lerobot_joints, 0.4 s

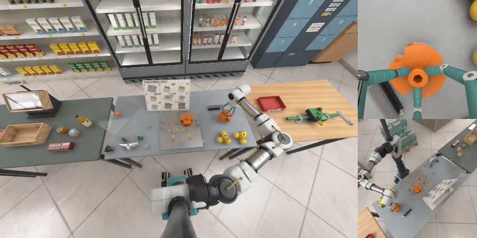R joints 96 69 -94 91 91 -89 -101, 568 -511 107, 1 0 -100, -55 84 0, 29, tips 0 -19 199, 18 11 199, -19 11 199. Torso joints 366. Base. Camera 67 -21 1014, 48 -5 -87, -12 -99 -1
{"j1.pos": 95.7, "j2.pos": 68.9, "j3.pos": -94.0, "j4.pos": 91.4, "j5.pos": 91.0, "j6.pos": -89.3, "j7.pos": -100.6, "grip.pos": 17, "thumb_x.pos": 0.0, "thumb_y.pos": -19.5, "thumb_z.pos": 198.9, "index_x.pos": 17.6, "index_y.pos": 10.9, "index_z.pos": 199.0, "middle_x.pos": -19.3, "middle_y.pos": 11.3, "middle_z.pos": 199.3, "t1.pos": 366.2, "forward.pos": 0.0, "left.pos": 0.0, "turn_left.pos": 0.0}

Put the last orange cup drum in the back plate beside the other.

{"j1.pos": 100.9, "j2.pos": 60.4, "j3.pos": -94.7, "j4.pos": 98.3, "j5.pos": 94.5, "j6.pos": -92.5, "j7.pos": -71.6, "grip.pos": 8, "thumb_x.pos": 0.0, "thumb_y.pos": -1.2, "thumb_z.pos": 193.0, "index_x.pos": -4.7, "index_y.pos": -2.7, "index_z.pos": 190.5, "middle_x.pos": 5.2, "middle_y.pos": -3.1, "middle_z.pos": 189.8, "t1.pos": 362.6, "forward.pos": 0.0, "left.pos": 0.0, "turn_left.pos": 0.0}
